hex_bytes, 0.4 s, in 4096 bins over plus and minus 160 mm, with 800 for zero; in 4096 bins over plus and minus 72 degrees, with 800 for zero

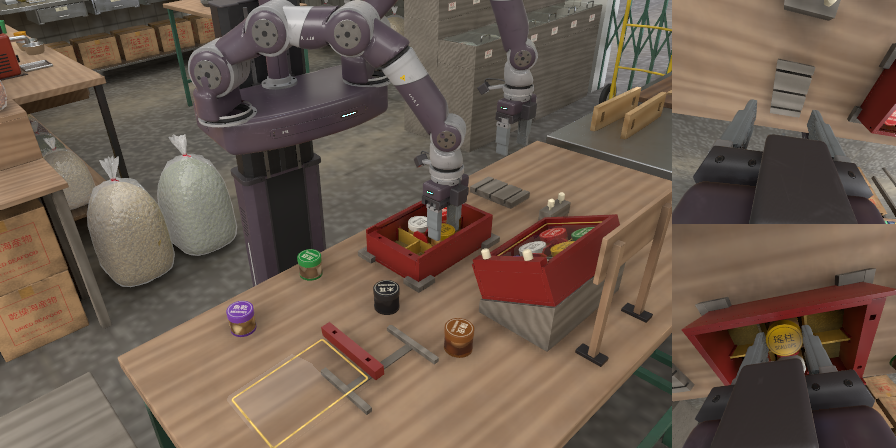R 193 662 1036, -1 100 0, -77 -1 -64, 50. L 404 588 1294, 0 100 -1, -77 0 -64, 74. Base. Camera 731, -3 52 85, 100 7 0

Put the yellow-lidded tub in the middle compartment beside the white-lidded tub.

80180187780080080080E800800800800800800365800800800
